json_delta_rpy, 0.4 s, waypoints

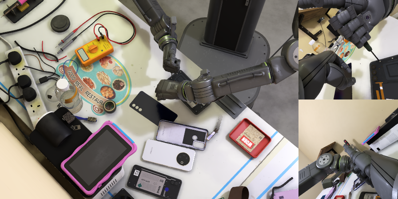R 426 -70 132, 34 94 7, 92 -35 16, 0, tips 59 78 67, 19 36 49, 5 34 43, -10 33 39, -23 30 41. L 488 -124 38, 0 -21 -98, 0 98 -21, 6, tips 13 -26 104, 13 -53 105, 6 -37 63, -8 -34 55, -18 -33 50. Base. Camera 1045 67 1380, -36 -16 -92, -34 94 -3

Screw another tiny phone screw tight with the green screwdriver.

{"right": {"position": {"x": 0.1, "y": -0.5, "z": -4.0}, "thumb": {"thumb_x": -4.6, "thumb_y": 2.9, "thumb_z": -0.1}, "index": {"index_x": -0.5, "index_y": 1.5, "index_z": -2.3}, "middle": {"middle_x": -0.2, "middle_y": 2.4, "middle_z": 0.6}, "ring": {"ring_x": -0.2, "ring_y": 1.6, "ring_z": -0.2}, "little": {"little_x": -0.1, "little_y": 0.9, "little_z": -1.1}}, "left": {"position": {"x": -0.1, "y": 0.0, "z": 0.0}, "grip": 0.07, "thumb": {"thumb_x": 0.0, "thumb_y": 0.1, "thumb_z": 0.0}, "index": {"index_x": -0.2, "index_y": 0.8, "index_z": -0.7}, "ring": {"ring_x": 0.0, "ring_y": 0.1, "ring_z": 0.0}, "little": {"little_x": 0.2, "little_y": 0.0, "little_z": 0.0}}, "base": {"forward": 0.0, "left": -0.2, "turn_left": 0.0}}
